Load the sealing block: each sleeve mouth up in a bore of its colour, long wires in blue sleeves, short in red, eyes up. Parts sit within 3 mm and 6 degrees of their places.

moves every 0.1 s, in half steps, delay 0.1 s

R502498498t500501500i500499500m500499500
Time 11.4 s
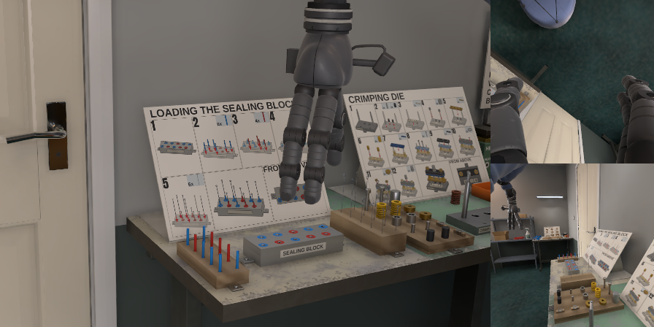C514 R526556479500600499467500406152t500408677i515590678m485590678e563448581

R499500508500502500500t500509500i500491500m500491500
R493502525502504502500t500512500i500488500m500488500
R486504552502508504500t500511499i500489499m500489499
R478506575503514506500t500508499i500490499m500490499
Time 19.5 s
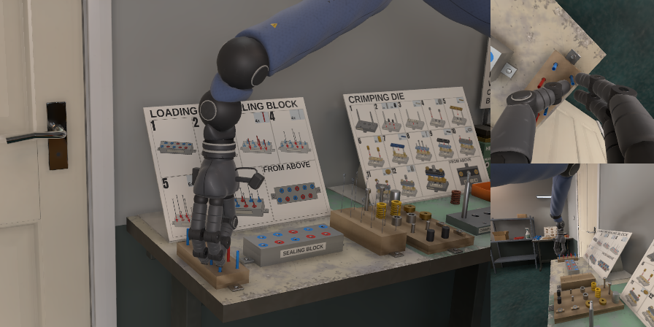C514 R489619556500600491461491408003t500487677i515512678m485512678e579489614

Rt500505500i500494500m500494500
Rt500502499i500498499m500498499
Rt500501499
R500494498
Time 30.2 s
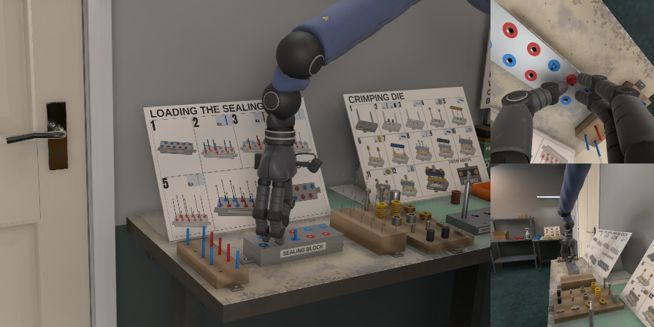C514 R517619588500600492461493408014t500480676i515517678m485516678e603483642

R500476498
R497456494t500501500
R476450479t500503500
R449456461
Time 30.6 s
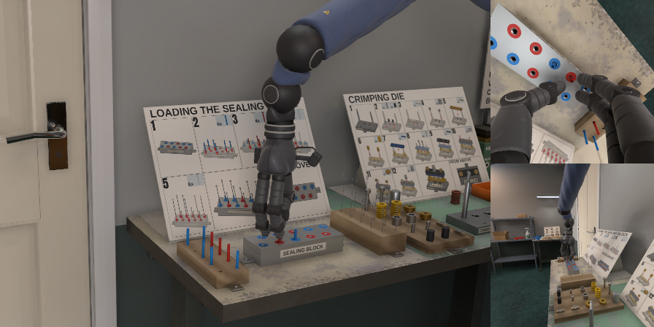C514 R517615587500600492461493408016t500478677i515517678m485516678e604481642

R430472447t500502500e447498439
R423484442500500500500e440506432
R421492440e438516432
R423498442498500502500e440522434
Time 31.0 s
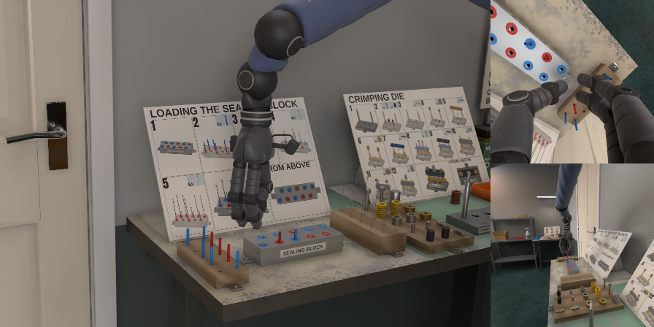C514 R501608576501600492461493408013t500481677i515517678m485516678e591480626

R428504446
R436514451
R458530466
R480540482
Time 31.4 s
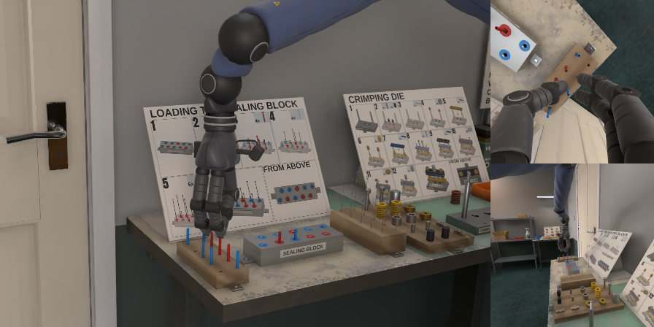C514 R486611565501600491461492408013t500481677i515517678m485516678e581486614

R495538494
R500528498
R502516498
hold
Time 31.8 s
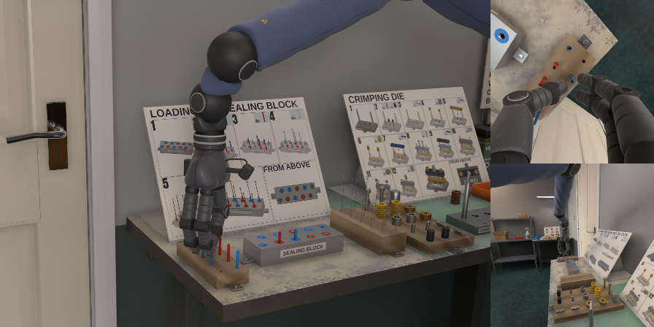C514 R485618564500600491461492408013t500481677i515517678m485516678e579491615

hold
hold
R502500498t500504500i500496500m500497500
R502502500t500505500i500495500m500496500
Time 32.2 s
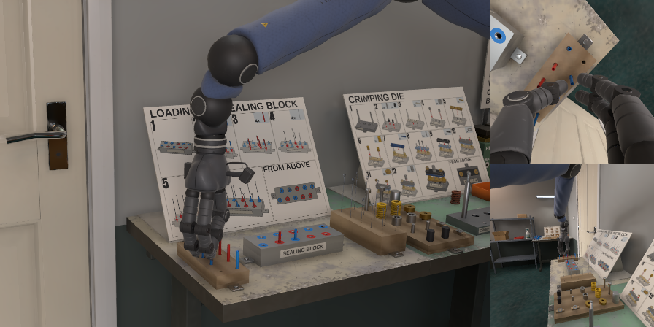C514 R485619564500600491461492408013t500482677i515517678m485516678e579491615

Rt500505500
Rt500505500i500495500m500496500
Rt500505500i500495500m500496500
Rt500505500i500495500m500496500
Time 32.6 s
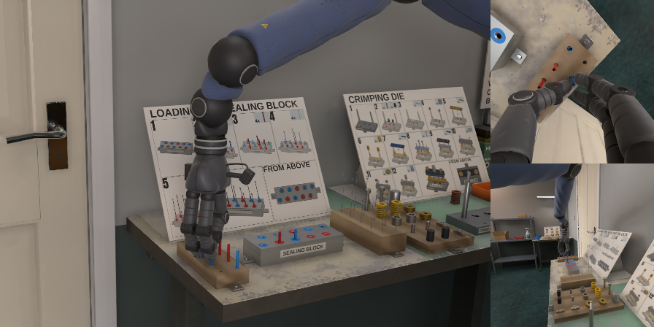C514 R485619564500600491461492408000t500489677i515510678m485511678e579491615

Rt500501500i500499500m500496500
R500494498t500501499i500499499m500501500
R500472498i500498499e501486492
R502446498t500503499i500496499m500500499e509470491
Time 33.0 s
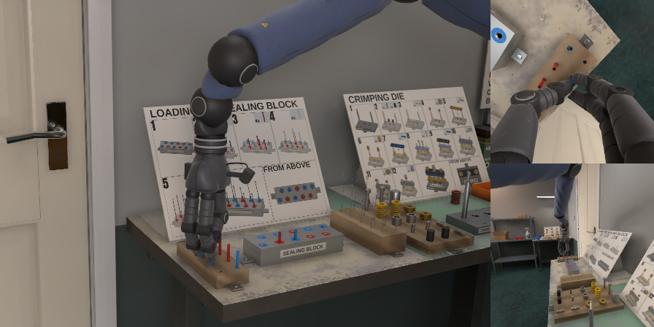C514 R485619564500600491461492408000t500490677i515510678m485509678e579491615

R508422499m500499500e517458494
R517416508e525454503
R544438531e540462534
R570472553e553474563
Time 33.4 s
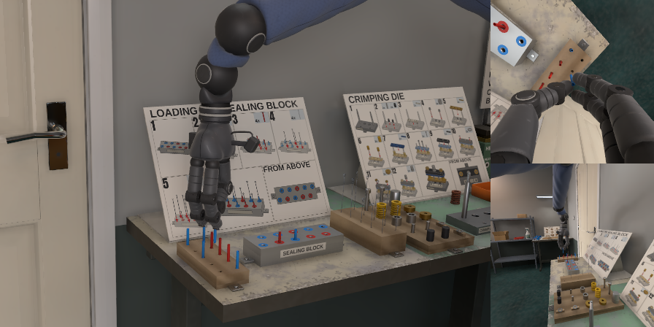C514 R487603566499600491461492408000t500490677i515509679m485509678e584481615

R581498562
R577512556
R563524545
R548528531
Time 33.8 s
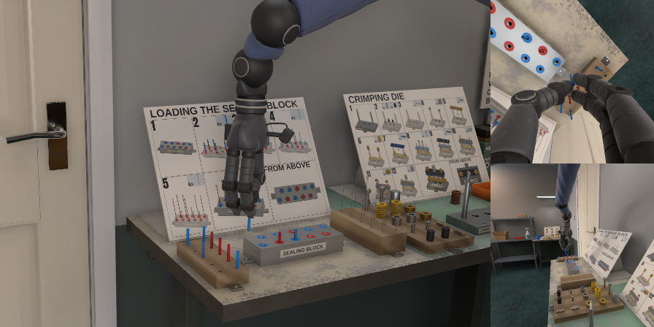C514 R504603579499600491461491408000t500490677i515509679m485509678e597477631

R530530517e508514521
R515526506
R504514502
R502504500
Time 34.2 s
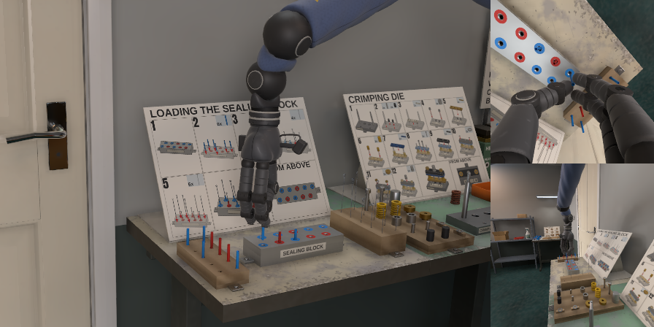C514 R509610583500600491461492408000t500490677i515509679m485509678e600479637

hold
hold
R502506496
R502516498500500498500
R502526498
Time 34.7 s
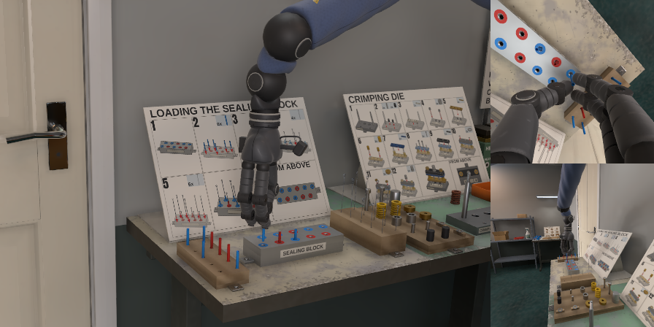C514 R509611583500600491461492408000t500490677i515509679m485509678e599481637

R500532498
R500532498
R500524498
R502512498
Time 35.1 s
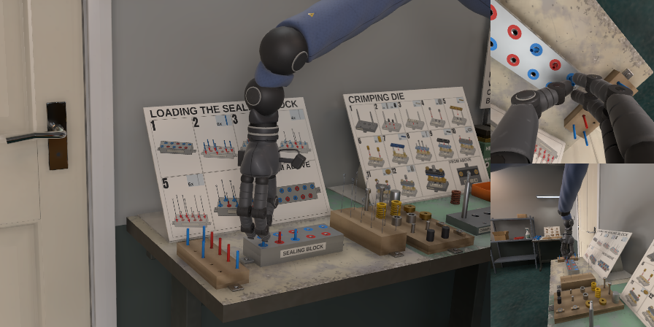C514 R509618583501600491461492408000t500490677i515509679m485509678e598485638

R502502496
hold
hold
Ri500497499
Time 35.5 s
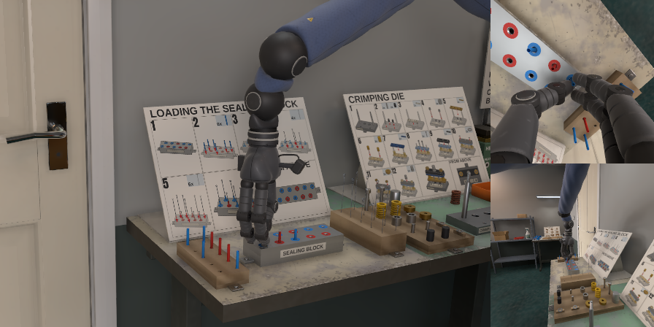C514 R509619583501600491461492408000t500491677i515510679m485509678e597486638

Rt500501500i500499500
Rt500499500i500501500m500501500
Rt500497500i500502500m500503500
Rt500496500i500503500m500504500
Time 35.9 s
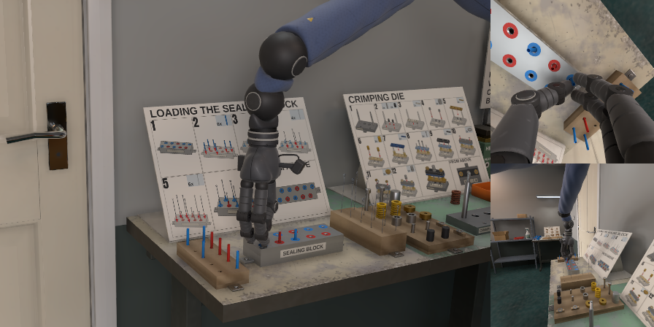C514 R509619583501600491461492408000t500490676i515511679m485509678e597486638

Rt500495500i500504500m500505500
Rt500491500i500506499m500505500
Rt500491500i500504499m500504500
Rt500492501
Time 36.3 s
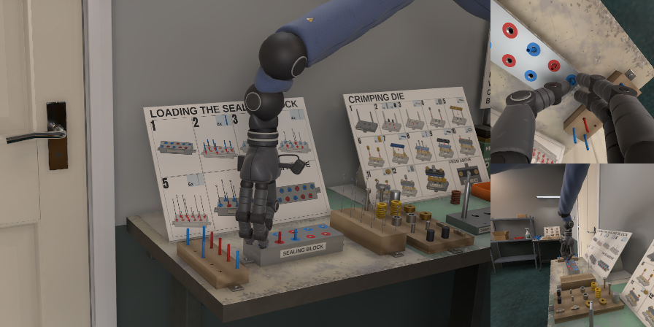C514 R509619583501600491461492408010t500483676i515516678m485515678e597486638

Rt500494501
R502494498
R500474498t500497501e503486494
R492454499t500501501e505474487
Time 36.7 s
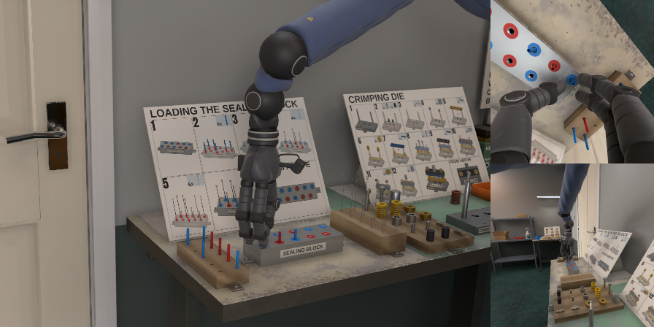C514 R509618583501600491461492408016t500478677i515517678m485516678e598484637

R462450500t500503500
R430466500t500504500
R409488500
R407506500e444528444
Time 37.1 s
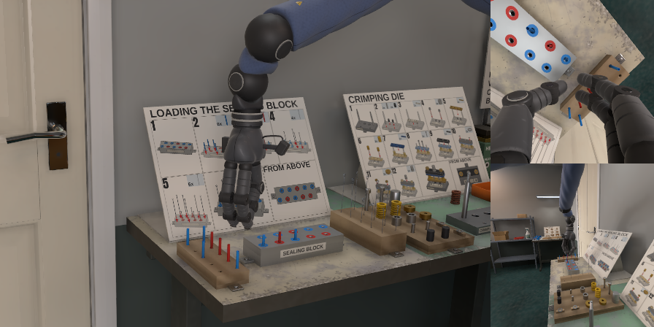C514 R496610584501600491461492408013t500481677i515517678m485516678e592483629

R426522502500500502500e451532453
R450528501
R476530499
R492528499
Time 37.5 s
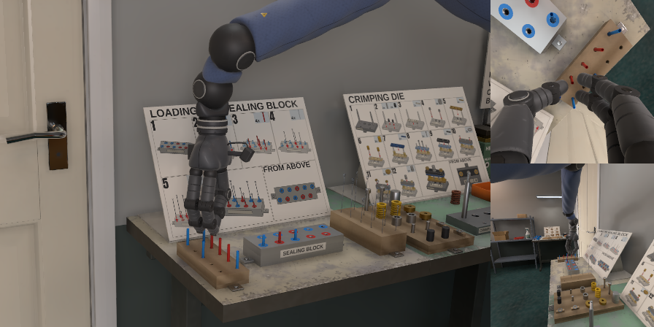C514 R484615584501600490461491408012t500482677i515517678m485516678e585488622

R500518498
hold
hold
hold
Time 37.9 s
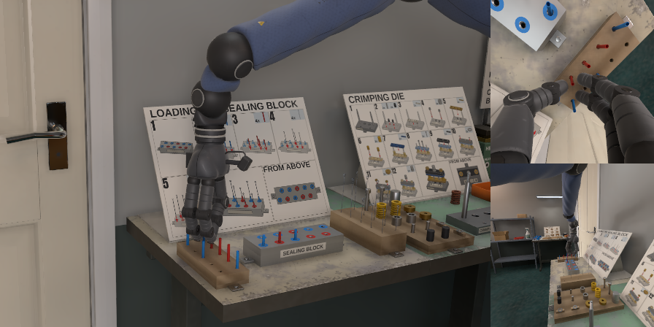C514 R484619584500600491461491408012t500482677i515517678m485516678e583491622

R502500498t500505500i500495500m500496501
hold
R500500498t500506500i500495500m500495500
Rt500506500i500495500m500494500
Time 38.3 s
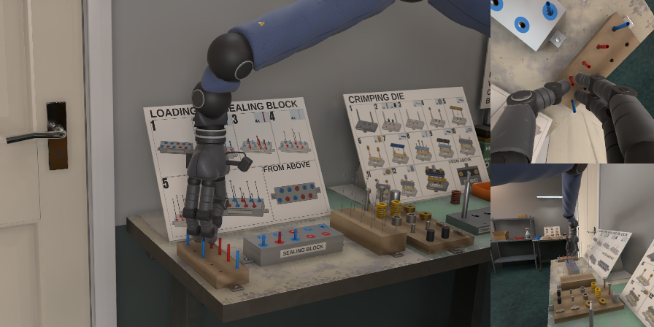C514 R484619584500600491461491408003t500487677i515512678m485512678e583491622

Rt500505500i500495500m500494500
Rt500502499i500499499m500498499
Rt500501499i500499499
R502494498
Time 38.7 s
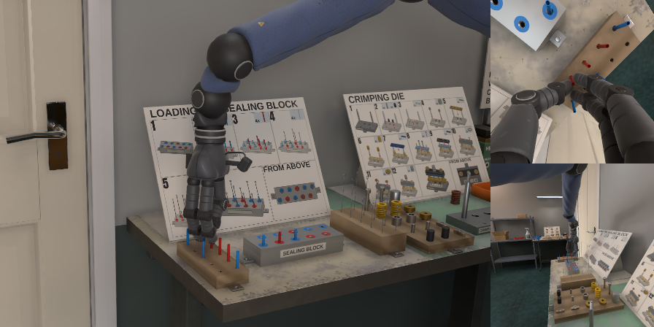C514 R484619584500600491461491408000t500490677i515511678m485508678e583491622

R502472498t500503499i500497499m500499500
R504446500
R521426506502502500500
R540422516500504500500e541450522
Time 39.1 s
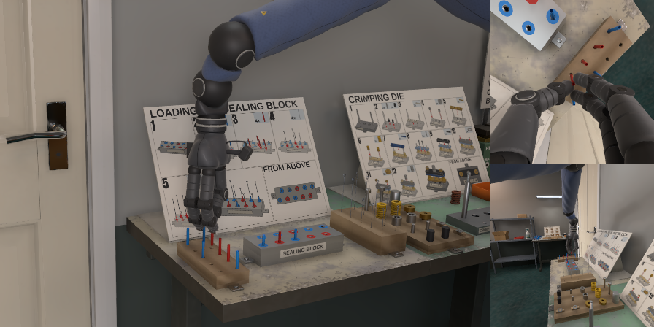C514 R485610585500600491460492409000t500491676i515511678m485507678e587485623

R568438529500506500500t500501500
R589460539500508500500
R599480543500508500500
R601492543500508498500e574486570
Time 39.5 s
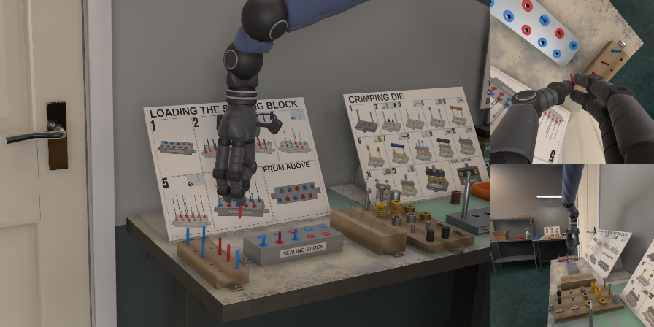C514 R503600593498600491456491411000t500491677i515510678m485507678e603476638

R597502540500508498500e569492563
R590512536500508498500e563504560
R574524530500508498500
R553534522
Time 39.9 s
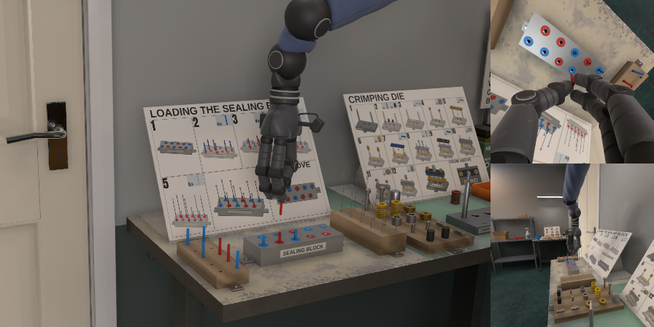C514 R522603601497600491450491414000t500491677i515510678m485507678e618476651

R527536511500502498500
R508530501
R502516496
R502504496
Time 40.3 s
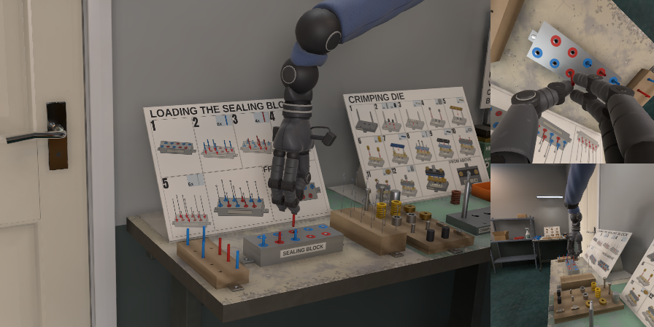C514 R525610603498600491449491414000t500491677i515510678m485507678e618480654

hold
hold
R500506500502500500500
R500516500504500500500
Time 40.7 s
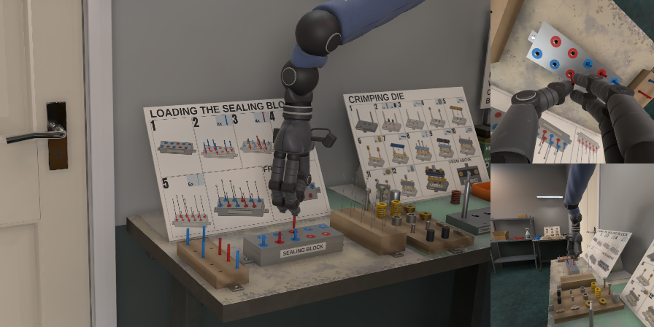C514 R525611603498600492449492414000t500491677i515510678m485507678e618480654

R500526498504500500500e481510492
R502532496504500500500
R502530496
R502526496
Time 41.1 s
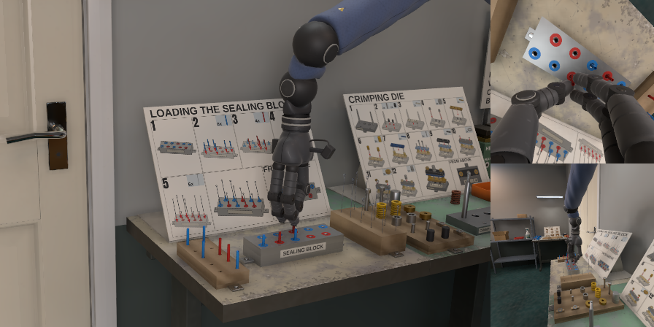C514 R525617603499600494449494414000t500491677i515510678m485507678e615481653

hold
R500502498
hold
hold
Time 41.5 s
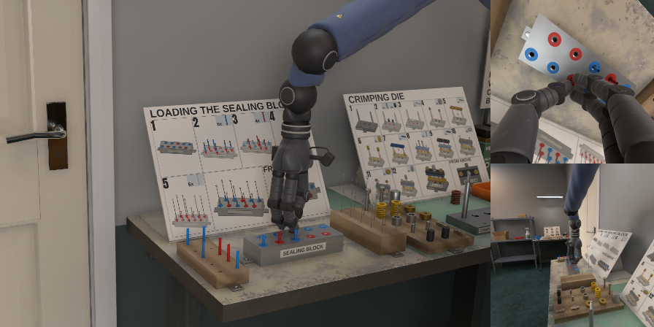C514 R525619603499600494449494414000t500491677i515510678m485507678e614484653

Ri500498500
Rt500501500i500499500
Rt500499500i500501500m500501500
Rt500497500i500502499m500503500
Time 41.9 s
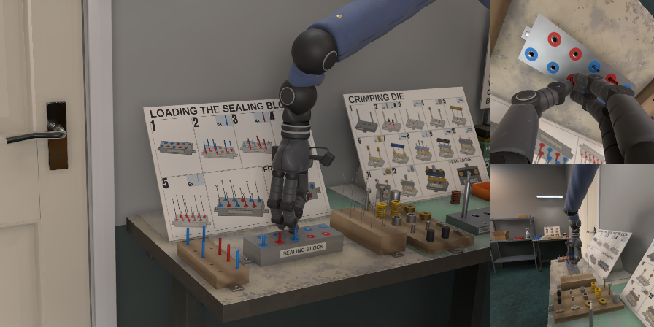C514 R525619603499600494449494414000t500491677i515511679m485507678e614484653

Rt500496500i500503499m500504500
Rt500495500i500504500m500505500
Rt500491500i500505500m500507500
Rt500491500i500503500
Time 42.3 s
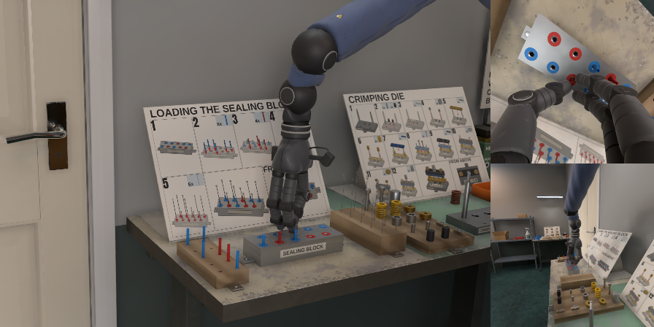C514 R525619603499600494449494414007t500485676i515515678m485513677e614484653

Rt500493500
hold
R502494498
R502474498
